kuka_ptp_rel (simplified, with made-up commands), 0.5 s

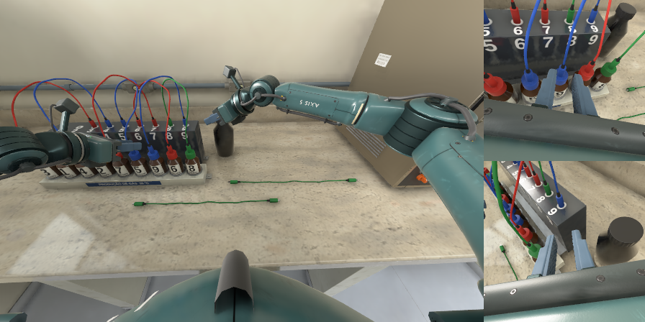R joints 94 21 -90 80 -84 35 -3, 601 81 218, 41 73 -54, 88 -48 1, 23. L joints 109 86 -110 125 -117 35 32, 501 300 190, 80 -30 -53, -37 -93 -2, 23. Torso joints 435. Base. Camera 114 -3 461, 75 -2 -66, -3 -100 0

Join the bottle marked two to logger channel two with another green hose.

R: PTP_REL {A1 3.43, A2 18.92, A3 0.65, A4 15.48, A5 6.08, A6 13.31, A7 -8.30}
L: PTP_REL {A1 7.81, A2 -5.59, A3 -1.23, A4 -0.03, A5 11.86, A6 12.54, A7 -10.72}
SET_torso({t1 1.2})
